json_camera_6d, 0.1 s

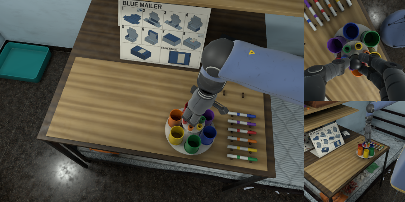R 168 50 867, 1 44 90, -69 65 -31, 16, tips 0 -20 177, 15 18 178, -15 19 178. Base. Camera 1797, -1 -44 -90
{"arm": {"position": [0.168, 0.050, 0.867], "rotation": [0.720, 0.620, -0.311, -0.694, 0.649, -0.312], "gripper": 0.016, "thumb": [0.000, -0.020, 0.177], "index": [0.015, 0.018, 0.178], "middle": [-0.015, 0.019, 0.178]}, "base": [0.000, 0.000, 0.000]}

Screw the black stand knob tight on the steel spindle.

{"arm": {"position": [0.168, 0.051, 0.867], "rotation": [0.392, 0.825, -0.408, -0.920, 0.356, -0.165], "gripper": 0.002, "thumb": [0.000, -0.008, 0.172], "index": [0.015, 0.010, 0.175], "middle": [-0.015, 0.012, 0.175]}, "base": [0.000, 0.000, 0.000]}
